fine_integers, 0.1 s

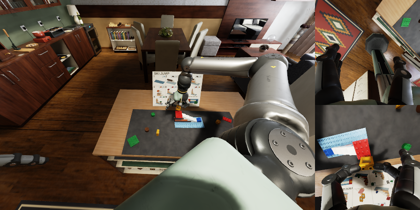R 452 -432 160, 1 2 -100, 65 76 2, 25, tips 0 -24 128, 23 81 144, 0 19 130, -23 86 142. L 351 250 418, 0 -1 -100, 0 -100 1, 126, tips 0 76 145, 23 -74 147, 0 -74 147, -23 -74 147. Base. Head -33 48. Camera 120 -44 722, 56 -36 -74, -54 -84 0
45206,-43152,15962,10849,29462,282,2534,0,-2358,12839,2303,8052,14381,0,1947,13029,-2303,8631,14174,35053,24972,41830,31364,0,-27,12610,0,7574,14486,2303,-7409,14653,0,-7409,14653,-2303,-7409,14653,0,0,0,-5702,8343

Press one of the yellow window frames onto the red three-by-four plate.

45341,-43708,13774,9102,29966,261,1059,0,-649,11941,2303,7890,14461,0,-698,11367,-2303,8821,14086,35103,24966,41765,31363,1,-23,12610,0,7574,14486,2303,-7410,14652,0,-7410,14652,-2303,-7410,14652,4,0,-1,-5690,8340
